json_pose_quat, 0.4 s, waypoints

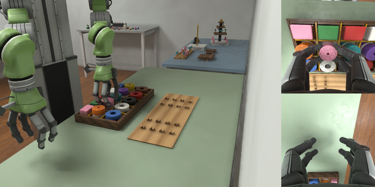R 403 -376 81, 0 0 -100, -97 -26 0, 61, tips 19 -39 146, 18 39 147, -18 38 147, -18 -38 146. L 342 -40 59, 0 0 -100, -25 97 0, 29, tips 19 23 146, 18 -22 146, -18 -22 146, -18 22 146. Base. Camera 1001 -631 439, -59 71 -38, 78 63 -3
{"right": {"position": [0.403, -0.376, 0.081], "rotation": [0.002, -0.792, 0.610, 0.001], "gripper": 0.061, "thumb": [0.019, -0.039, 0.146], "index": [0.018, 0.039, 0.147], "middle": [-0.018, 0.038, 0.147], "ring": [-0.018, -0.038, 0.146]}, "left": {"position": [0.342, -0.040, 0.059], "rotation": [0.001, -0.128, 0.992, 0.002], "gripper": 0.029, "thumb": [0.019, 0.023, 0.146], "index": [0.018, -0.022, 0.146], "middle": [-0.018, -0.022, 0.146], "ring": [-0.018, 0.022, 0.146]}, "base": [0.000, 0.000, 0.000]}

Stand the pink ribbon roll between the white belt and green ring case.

{"right": {"rotation": [0.002, -0.792, 0.610, 0.000]}, "left": {"position": [0.342, -0.040, 0.055], "rotation": [0.001, -0.128, 0.992, 0.001], "gripper": 0.014, "thumb": [0.019, 0.020, 0.145], "index": [0.018, -0.017, 0.144], "middle": [-0.018, -0.017, 0.144], "ring": [-0.018, 0.017, 0.145]}}
